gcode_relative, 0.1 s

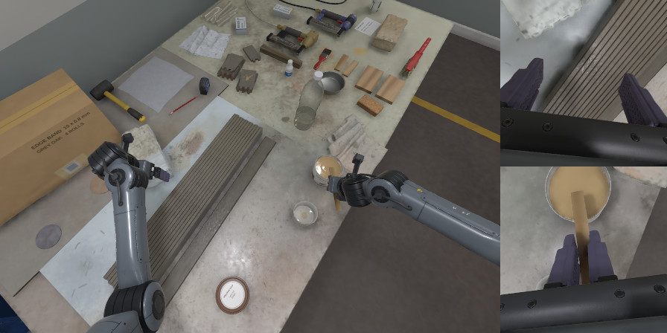R 547 -298 162, 48 -7 -87, -14 -99 0, 17. L 548 326 207, 19 -13 -97, -8 -99 12, 94. Base. Head 0 64. Camera 222 0 951, 44 0 -90, 0 -100 0

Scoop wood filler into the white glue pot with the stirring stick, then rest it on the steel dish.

T1 G91 G1 X0.6 Y-0.2 Z-3.1 A0.5 B3.8 C0.1 S0.0
